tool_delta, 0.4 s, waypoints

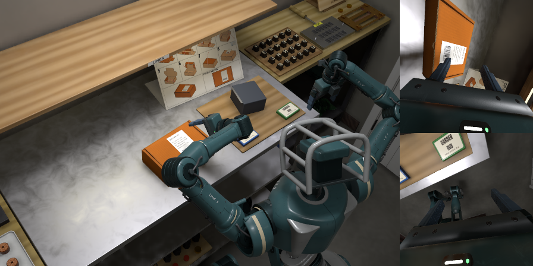R 564 1204 1235, 0 100 0, 87 0 49, 110. L 70 1193 1031, -67 65 36, -45 -74 50, 70. Base. Camera 1377, 5 75 65, 100 -7 0

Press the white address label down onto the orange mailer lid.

done
